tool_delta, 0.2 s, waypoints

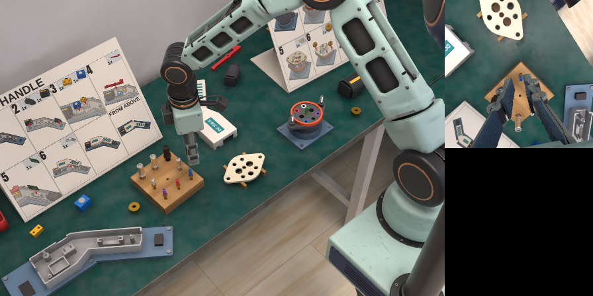R -117 992 828, 0 100 0, 25 0 -97, 20. Base. Camera 1116, -3 76 65, 100 4 0

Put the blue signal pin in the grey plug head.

R489503514500500499502 B500500500
